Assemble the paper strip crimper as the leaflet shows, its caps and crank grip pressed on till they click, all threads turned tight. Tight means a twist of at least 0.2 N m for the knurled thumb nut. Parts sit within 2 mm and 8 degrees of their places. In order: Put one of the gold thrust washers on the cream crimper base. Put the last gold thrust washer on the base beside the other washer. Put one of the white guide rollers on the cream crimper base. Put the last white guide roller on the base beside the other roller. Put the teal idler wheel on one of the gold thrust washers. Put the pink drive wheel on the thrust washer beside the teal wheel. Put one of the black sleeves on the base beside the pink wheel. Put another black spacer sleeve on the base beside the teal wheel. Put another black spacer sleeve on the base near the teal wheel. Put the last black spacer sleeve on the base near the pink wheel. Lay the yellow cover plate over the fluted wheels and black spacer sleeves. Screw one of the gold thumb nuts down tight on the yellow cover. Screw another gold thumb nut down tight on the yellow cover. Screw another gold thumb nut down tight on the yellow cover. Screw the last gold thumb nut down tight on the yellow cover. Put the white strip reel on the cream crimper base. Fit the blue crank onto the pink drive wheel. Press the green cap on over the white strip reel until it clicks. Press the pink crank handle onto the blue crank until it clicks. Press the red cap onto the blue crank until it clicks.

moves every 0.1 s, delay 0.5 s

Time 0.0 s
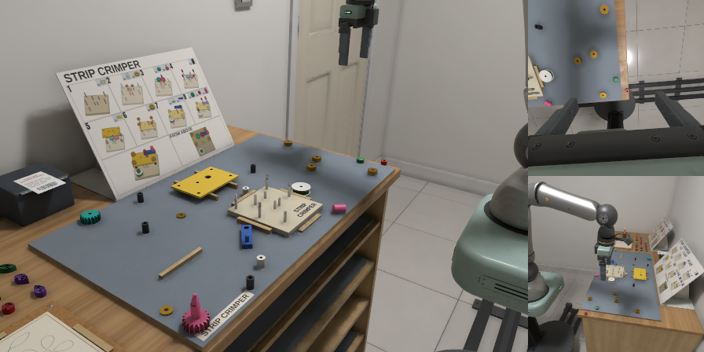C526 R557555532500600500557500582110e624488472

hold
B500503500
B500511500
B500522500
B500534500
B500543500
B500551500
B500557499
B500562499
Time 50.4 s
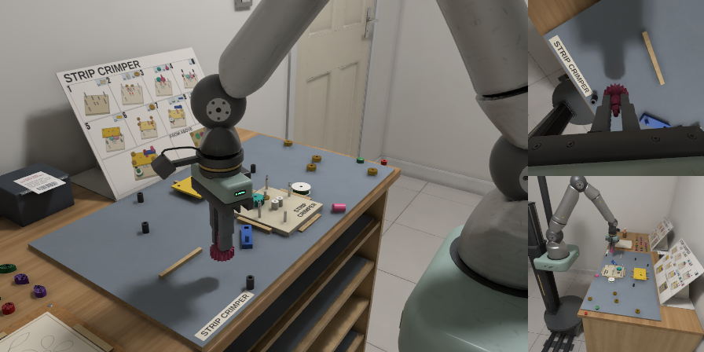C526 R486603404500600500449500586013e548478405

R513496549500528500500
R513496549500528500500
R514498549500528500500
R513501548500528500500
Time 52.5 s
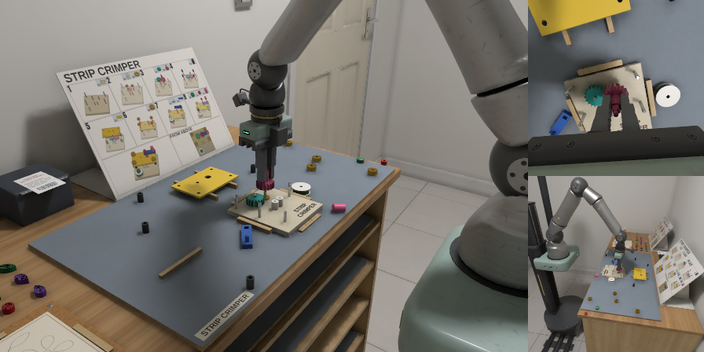C526 R503605466500600500570500572013e551483423

R500505500
R500506500
R500506500
R500505500
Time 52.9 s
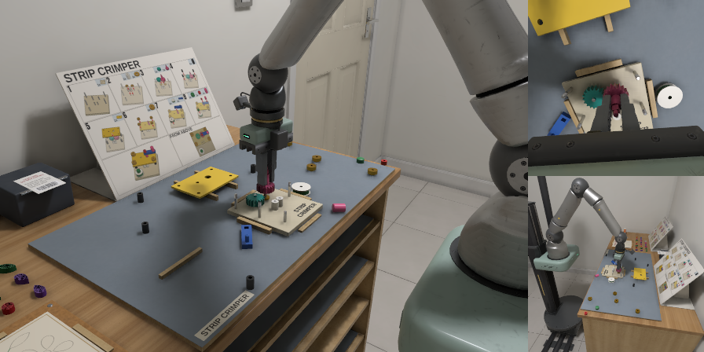C526 R503607466500600500570500571013e550483424

hold
hold
R500500500
hold
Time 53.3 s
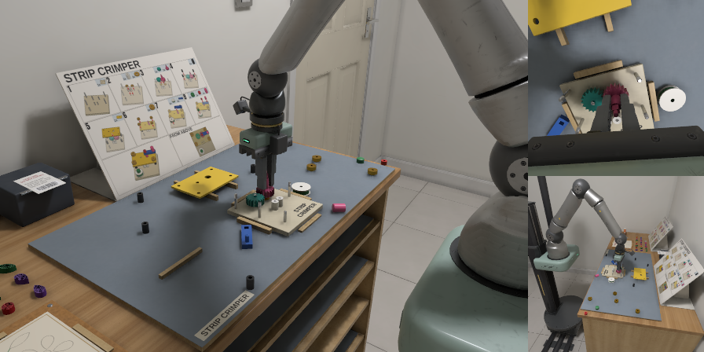C526 R503610466500600500570500571013e549485425

R500500500501500500510
R500500500501500500509
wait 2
R500499500
R500494500
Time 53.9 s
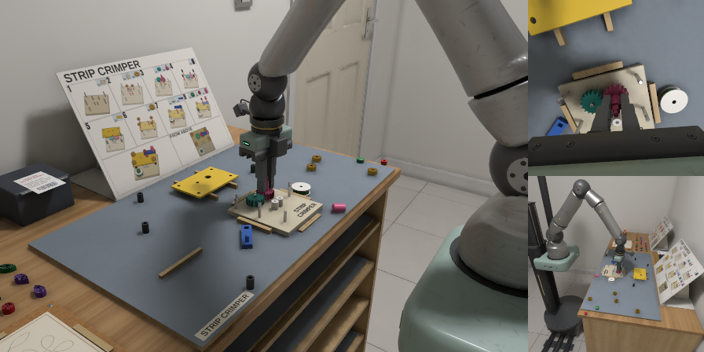C526 R503611466500600500570500571013e548485425

R500487500
R500478500
R500473501499498500500
R498478510500492500500
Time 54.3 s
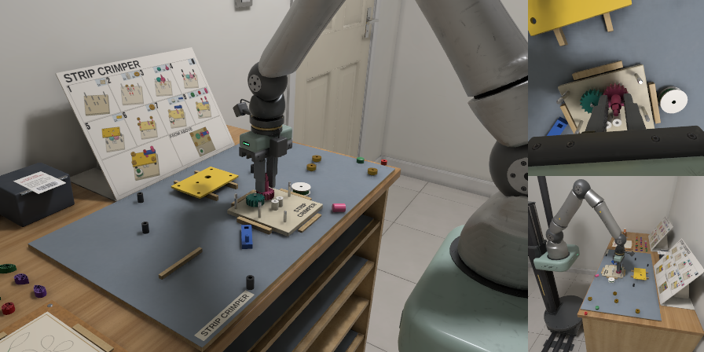C526 R503611466500600501570500571022e548485425

R496488521500486500507
R494498533500479499500
R493504542500474500500
R492508546500472500500
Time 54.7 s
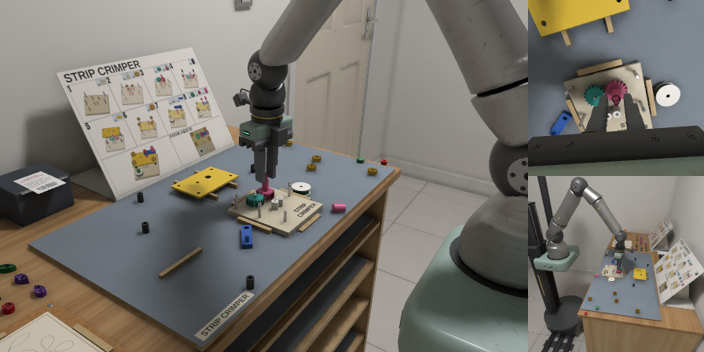C526 R503603466500600501570500571022e551483423

R492509547500472500500
R492512546500472500500
R493516543500472500500
R494519533500476501500
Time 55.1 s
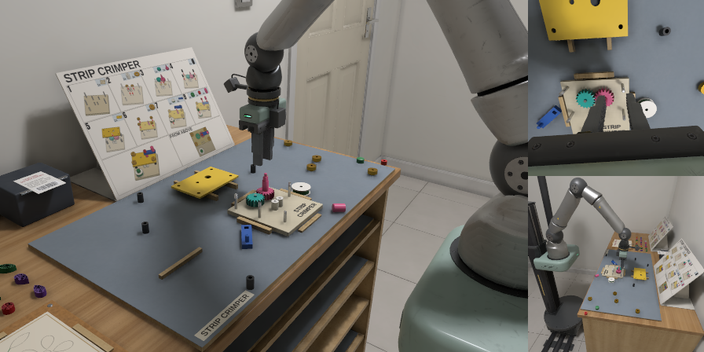C526 R501599477500600500550500587029e552483427

R496520522501481501500
R497515511501488500500
R499509504501494500500
hold
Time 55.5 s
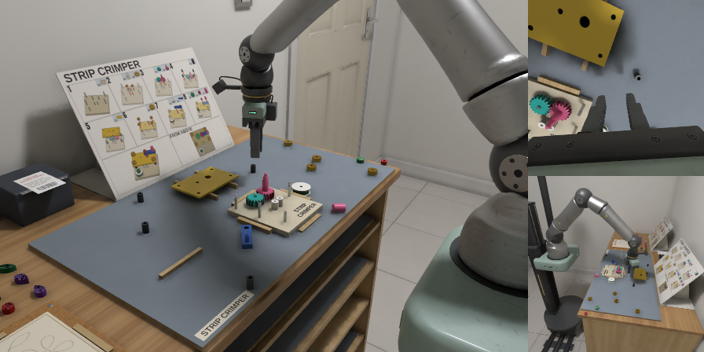C526 R497603495500600500514500599029e550494442

R500501500
R500500500500500500500
R500500500
R500501500
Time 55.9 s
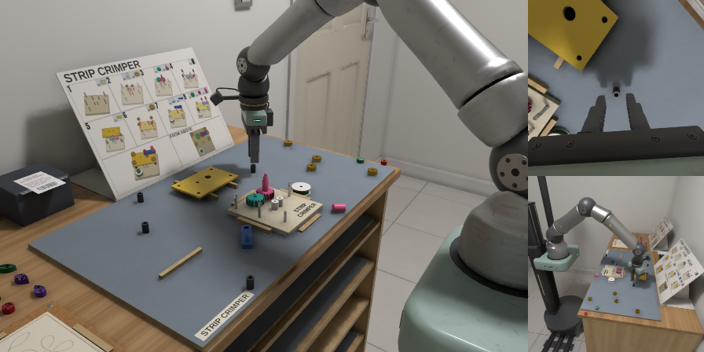C526 R495611506500600500484500599029e549504451

R499507500
R499513500
R499515500
R500512500
R500506500
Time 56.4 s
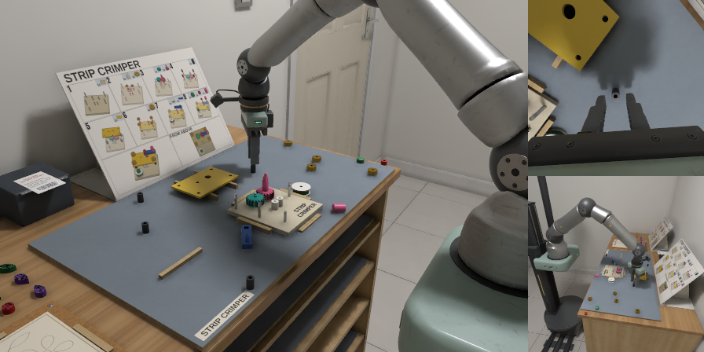C526 R496612506500600500482500598029e549505452

R500502500500500500471
hold
hold
hold
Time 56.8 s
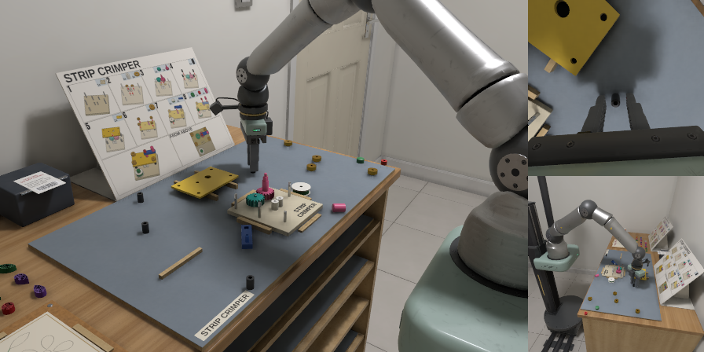C526 R495617506500600500482500598029e548507453

R501499499500499500500
R501493497500496500500
R502485493500491500500
R505480481500483500500
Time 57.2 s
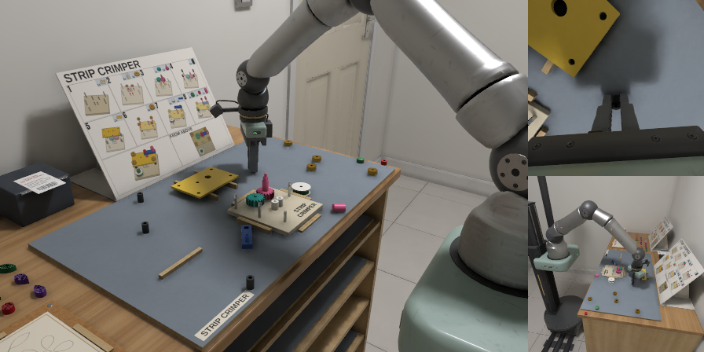C526 R495618506500600500482500598011e548508453

R509479468500476500500
R511479461500471500500
R512482459499470500500
R511485461499472500500
R510489465499475499500
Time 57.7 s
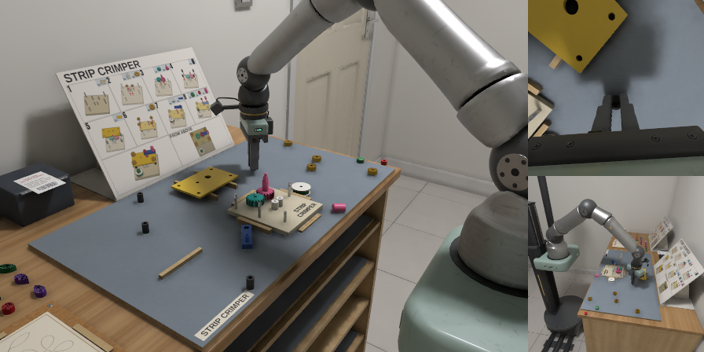C526 R495616505500600500478500598011e549505452

R507496475500482499500
R504502486500489500500
R502503494
R500501499499499500500
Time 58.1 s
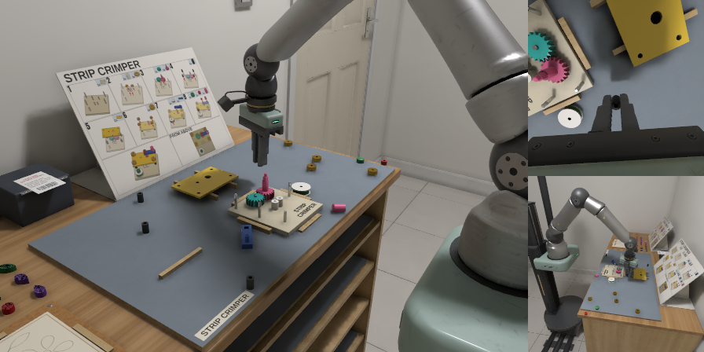C526 R500606489499600500438499579011e557492444

R499500500
R500500500500500500500
hold
R499501500
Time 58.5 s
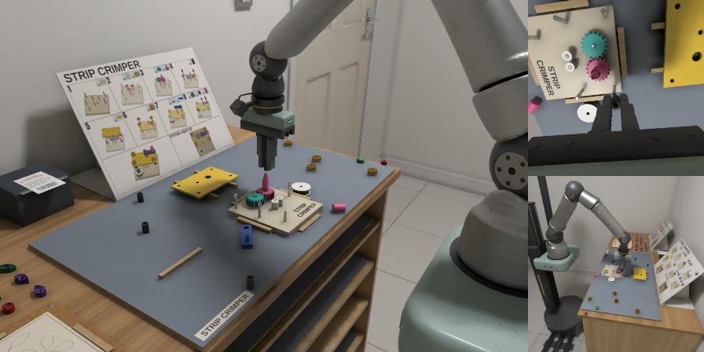C526 R504604478500600500419500558011e561487439

R499503500
R499504500
R500503500
R500504500
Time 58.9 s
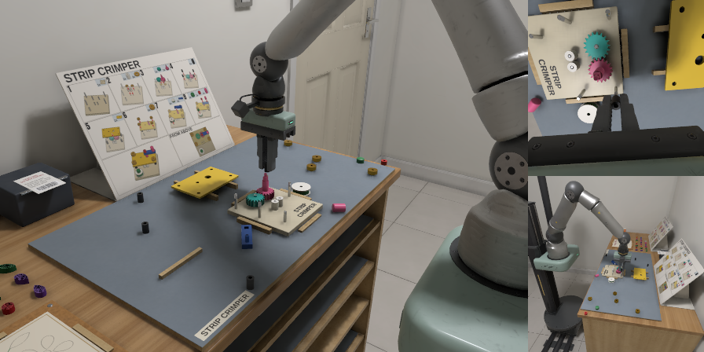C526 R504604477500600500418500557011e562487440

R500505500
R500506500
R500506500
R500507500
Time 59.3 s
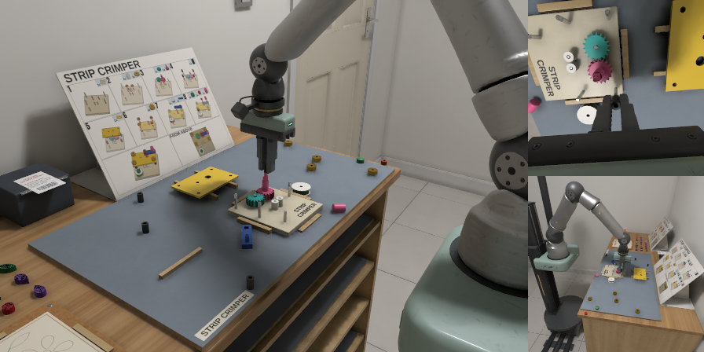C526 R503605477500600500418500557011e561487440

R500505500
R500504500
R500505500
R500508500
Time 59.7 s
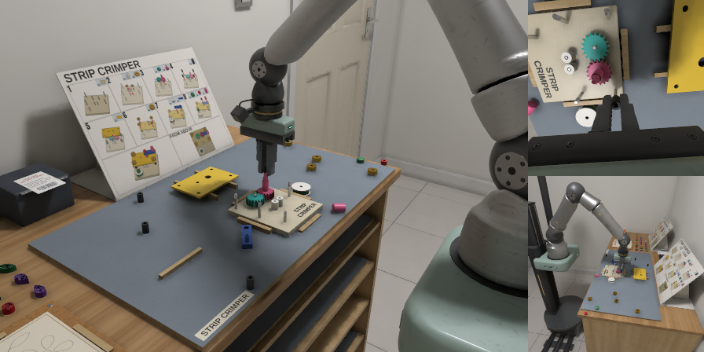C526 R503607477500600500418500557011e560488441

R500510500
R499498500
hold
R500495500
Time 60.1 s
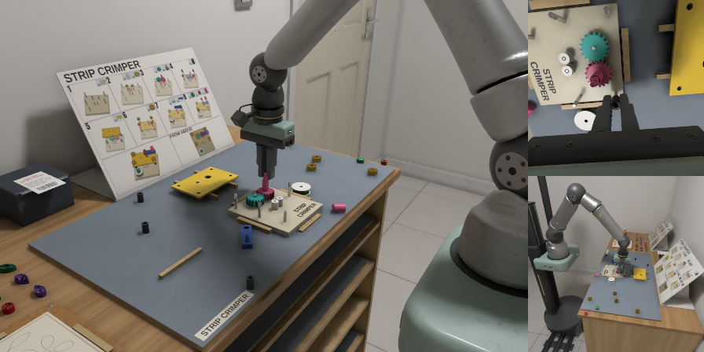C526 R503609477500600500418500557011e560489442

hold
hold
hold
hold
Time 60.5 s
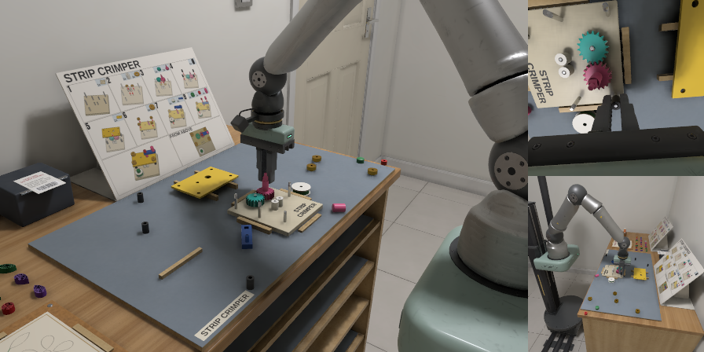C526 R503610477500600500418500557011e559490442

R500501501
hold
R500502500
R500503500
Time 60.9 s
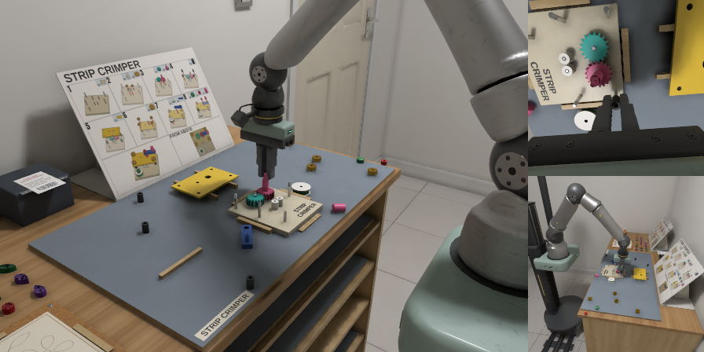C526 R503609477500600500418500557011e560489441

R500505500
R500508500
R500510500
R500500500
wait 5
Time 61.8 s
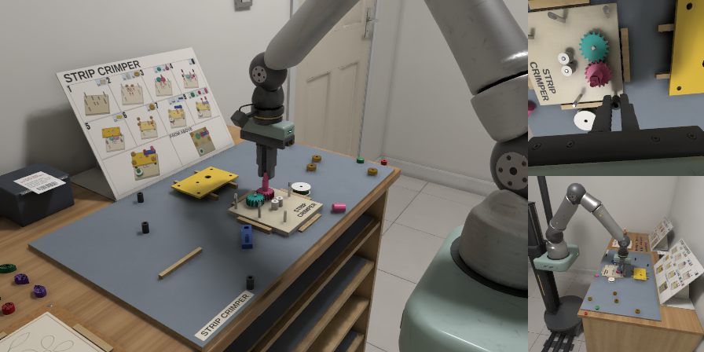C526 R503609477500600500418500557011e559489442

hold
R500501500
hold
R500501500
R500502500
R500503500
R500504500
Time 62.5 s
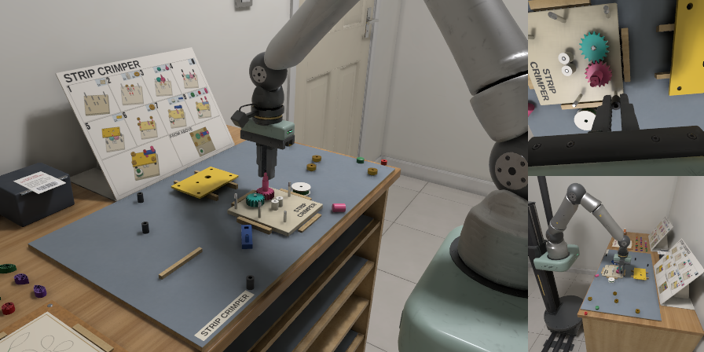C526 R503609477500600500418500557011e560489442

R500505500
R500506500
R500506500
R500505500
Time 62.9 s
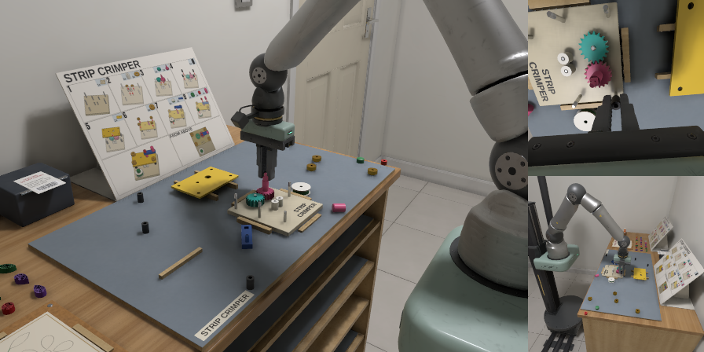C526 R503610477500600500418500557011e559489442

R500504500
R500505500
R499505500
R499504500
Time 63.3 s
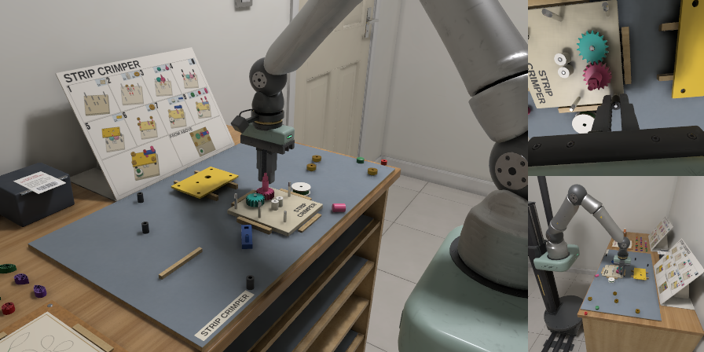C526 R503612477500600500418500557011e559490443

R500503500
hold
hold
R500500500500500500510
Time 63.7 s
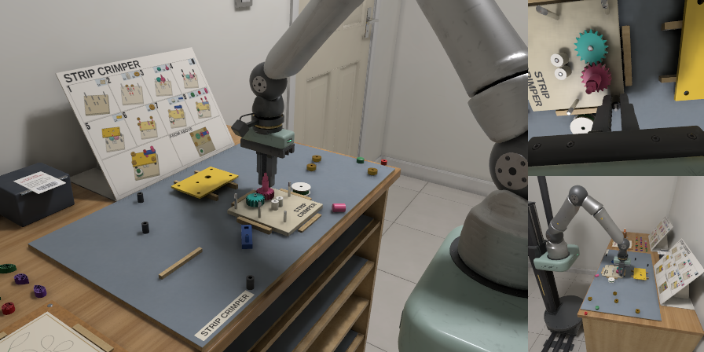C526 R503614477500600500418500557011e558491443

R500500500500500500509
hold
R500494500
R500487500
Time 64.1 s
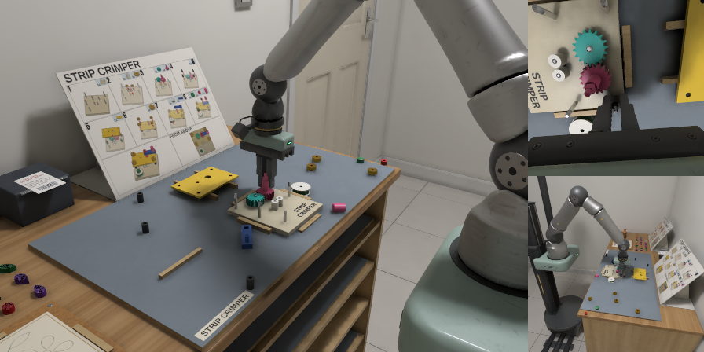C526 R503615477500600500418500557011e557492444

R499479500
R497473500
R486476498
R471487496500500500509
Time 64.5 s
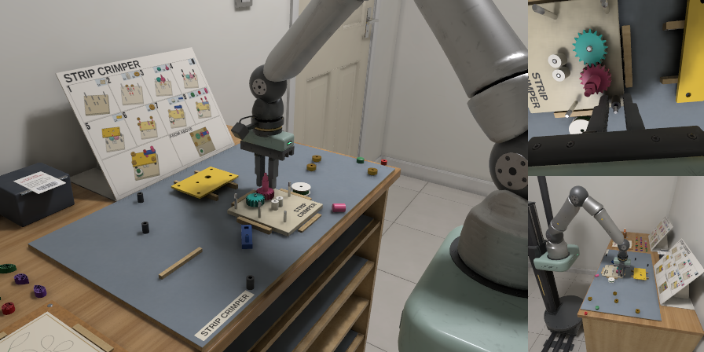C526 R503615477500600500418500557020e557492444

R457498494
R451503493
R448505492
R447506491
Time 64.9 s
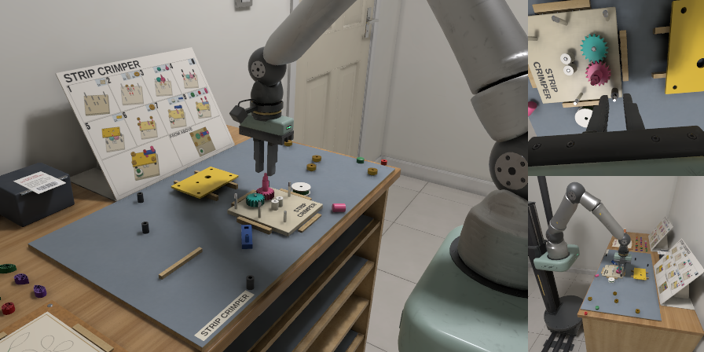C526 R502605477500600500418500557020e560488441

R447506492
R447505492
R447506492
R447506492
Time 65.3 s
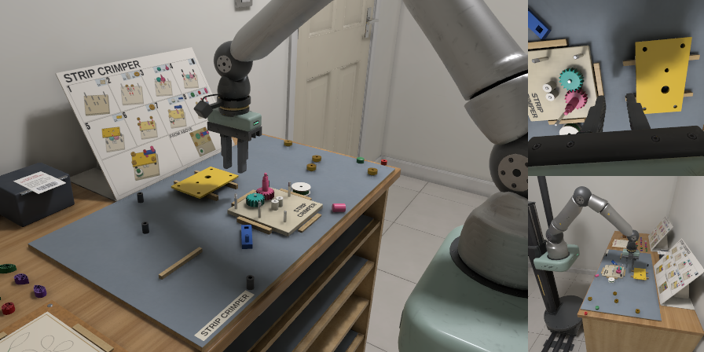C526 R483604474500600500418500557029e551493440

R450507493
R454508494
R465509495
R480510497
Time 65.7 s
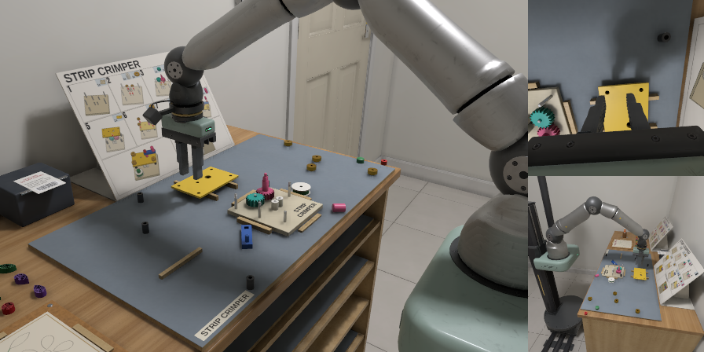C526 R459606470500600500418500557029e536505440

R492507499
R497503500
hold
hold
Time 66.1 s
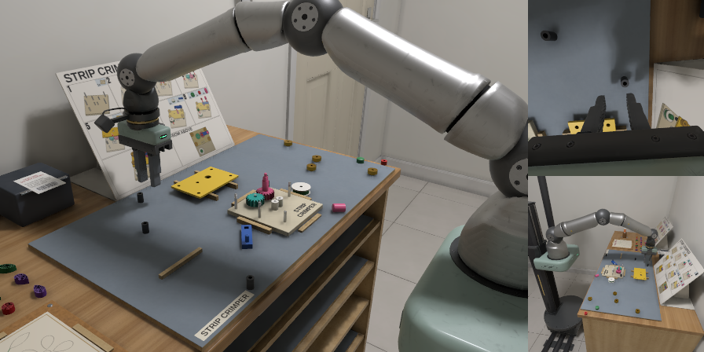C526 R438609467500600500418501557029e521522437

R500507500
R500514500
R500515500
R500511500
R500507500
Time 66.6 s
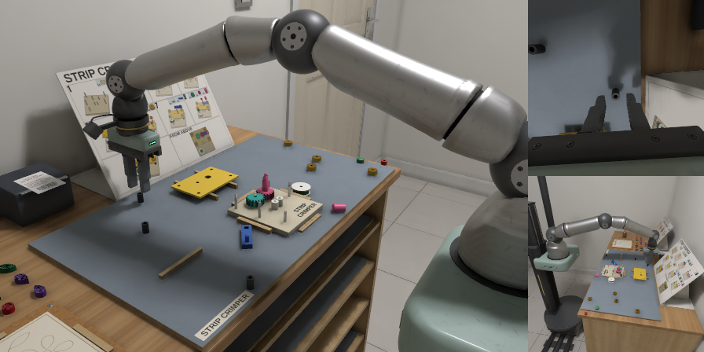C526 R435612466500600500418500557029e517529436

hold
hold
R500499500500500500471
hold
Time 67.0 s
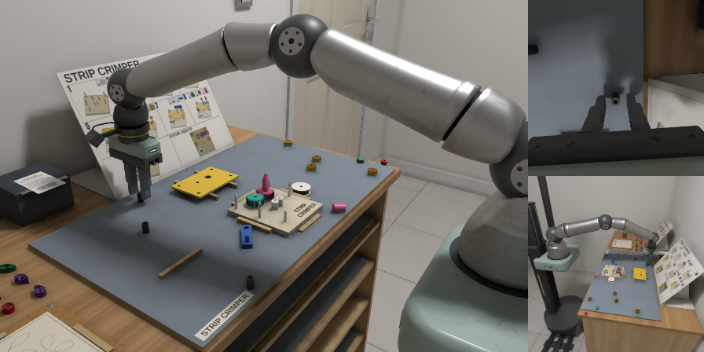C526 R435616466500600500418500557029e516531436

hold
hold
R500499500
R503493499
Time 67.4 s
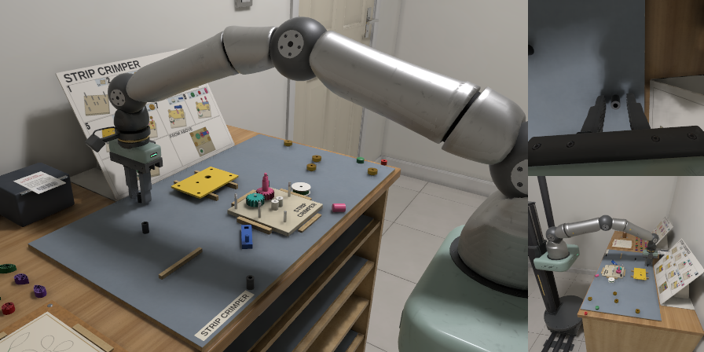C526 R435618466500600500418500557029e516532436

R509487498
R522483495
R535484492
R543485490
R546488489
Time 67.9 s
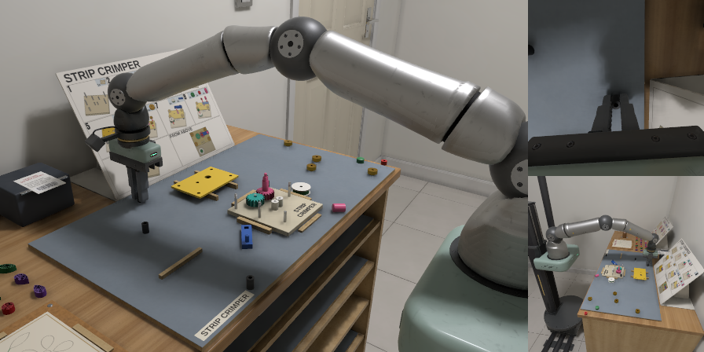C526 R435618466500600500418500557011e516532436

R547489488
R547489488
R547489489
R547489490
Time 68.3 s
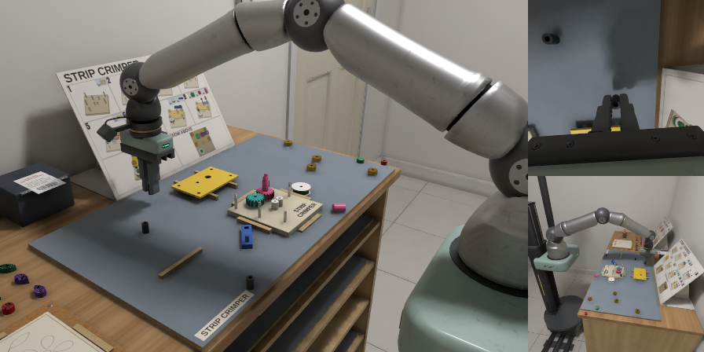C526 R442612465499600500418499557011e523518437

R544491490
R538495491
R526501494
R514504497
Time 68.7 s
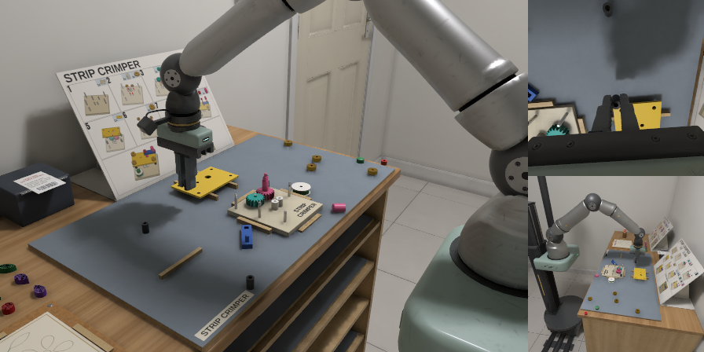C526 R465606459499600500418499557011e537499435

R505504499
hold
hold
hold
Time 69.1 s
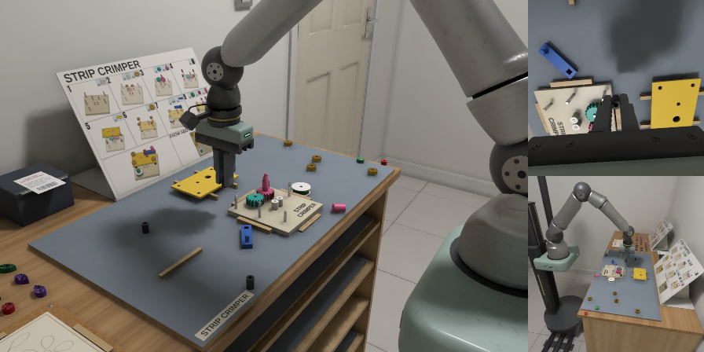C526 R484603455499600500418499557011e550487431

hold
R500501500
R500502500
R501503500
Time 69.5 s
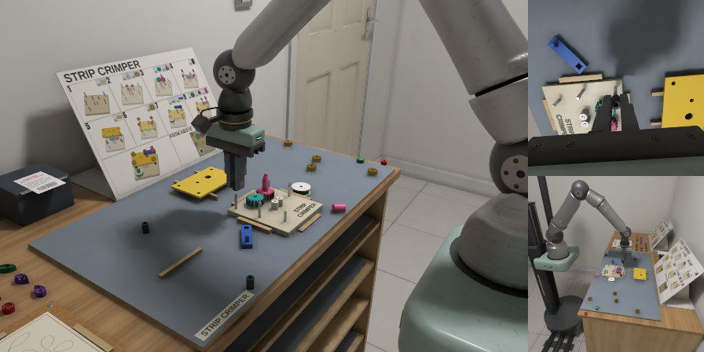C526 R488604454500600500418500557011e552486431

R501504500
R500504500
R500505500
R500505500
R500505500
R500506500
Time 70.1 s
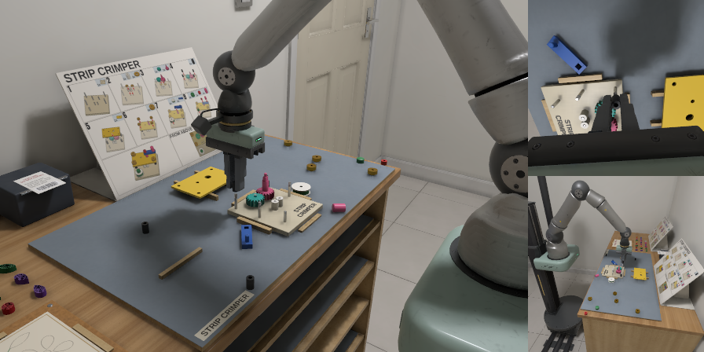C526 R488605454500600500418500557011e551486431

R500506500
R500505500
R500505500
R500505500
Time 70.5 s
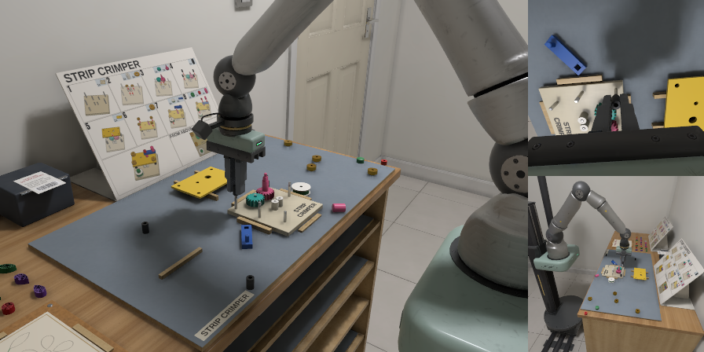C526 R488607454500600500418500557011e551487432

R500505500
R500505500
R500506500
R500506500
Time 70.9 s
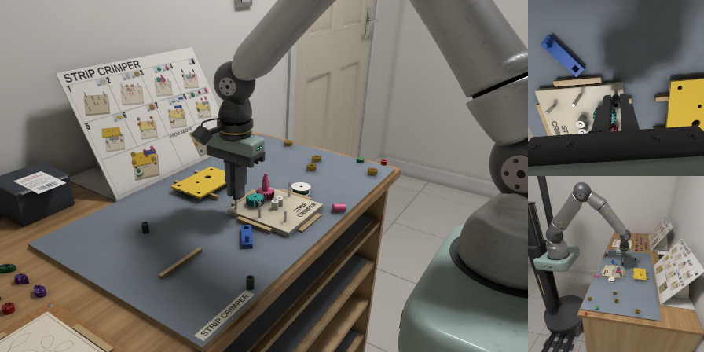C526 R488609454500600500418500557011e549488432

R500505500
R500505500
R500505500
hold
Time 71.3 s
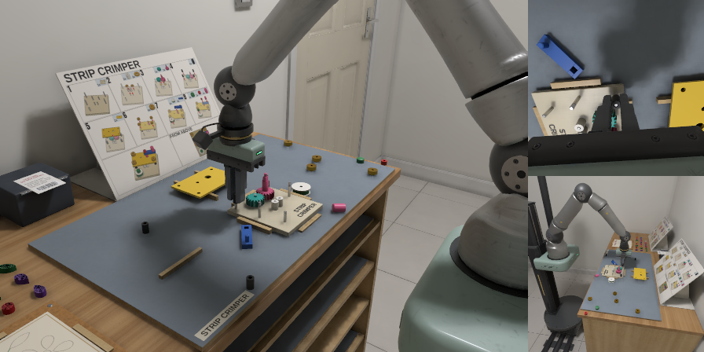C526 R488612454500600500418500557011e548489433

hold
R500500500
hold
R500500500500500500510
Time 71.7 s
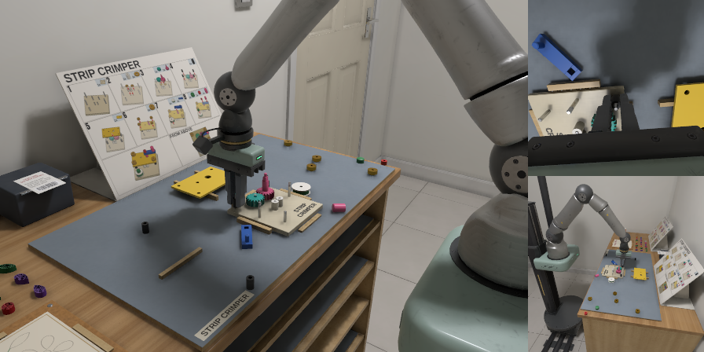C526 R488614454500600500418500557011e547491434

R500500500500500500509
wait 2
R500499500
R500493500
R499487500
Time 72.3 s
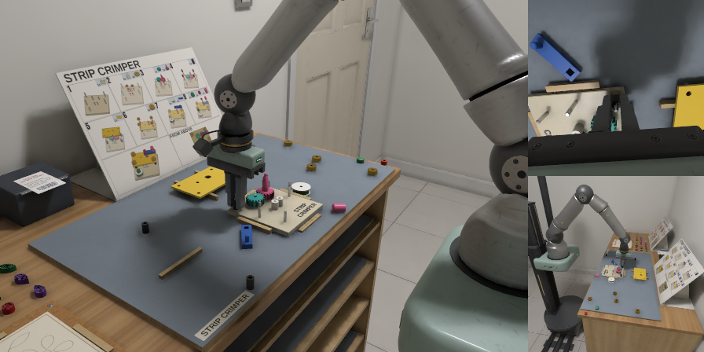C526 R488615454500600500418500557020e547491434

R497481499
R494478497
R482482492
R469490487500500499509
R460497483
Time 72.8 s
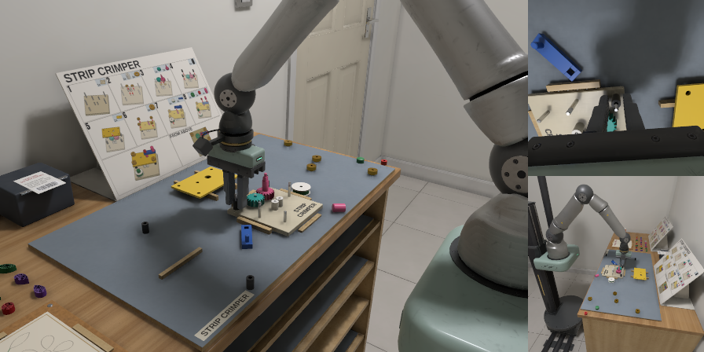C526 R488615454500600500418500557020e548490434

R457499481
R456500481
R456501481
R457504481
